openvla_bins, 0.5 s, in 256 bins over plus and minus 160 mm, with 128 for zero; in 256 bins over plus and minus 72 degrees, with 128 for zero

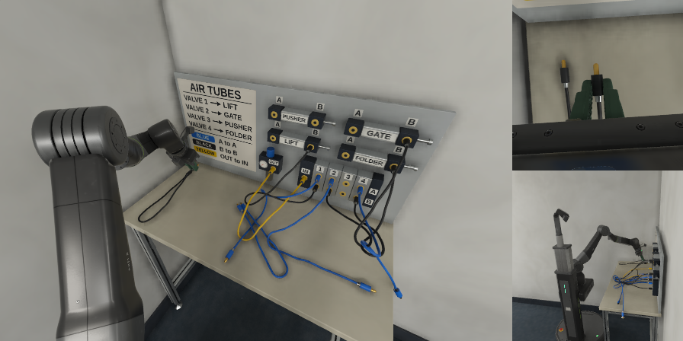R -262 -14 914, 18 49 85, 91 25 -33, 13. Base. Head -63 37. Camera 1417, 0 -80 -61

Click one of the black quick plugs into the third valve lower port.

137 100 35 128 128 128 1 128 128 128 128 128
